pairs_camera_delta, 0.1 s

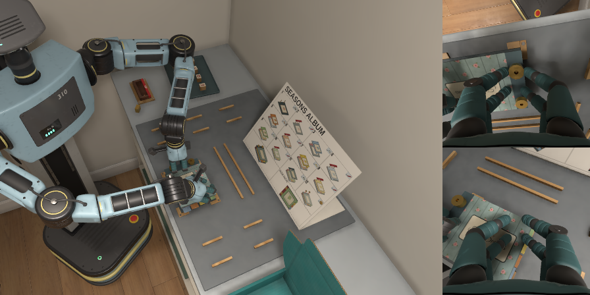R -56 139 1228, 36 8 93, 79 50 -35, 17, tips 19 -16 131, 19 17 131, -19 16 131, -19 -16 131. L -156 66 1292, -4 61 79, -27 -77 58, 20, tips 19 18 131, 19 -18 131, -19 -16 130, -19 15 130. Base. Camera 1132, 4 -61 -79

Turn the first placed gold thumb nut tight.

R: position x=+0 y=+4 z=+4 rotation rx=-0.1 ry=+0.0 rz=-0.1 grip=+1 thumb thumb_x=+0 thumb_y=+0 thumb_z=+0 index index_x=+0 index_y=+0 index_z=+0 middle middle_x=+0 middle_y=+1 middle_z=+1 ring ring_x=+0 ring_y=-4 ring_z=+2 | L: position x=+1 y=+1 z=-1 rotation rx=-0.3 ry=+4.0 rz=+5.3 grip=-15 thumb thumb_x=+0 thumb_y=-2 thumb_z=-1 index index_x=+0 index_y=+5 index_z=-1 middle middle_x=+0 middle_y=+2 middle_z=-1 ring ring_x=+0 ring_y=-1 ring_z=-1 | base forward=+0 left=+0 turn_left=+0.0
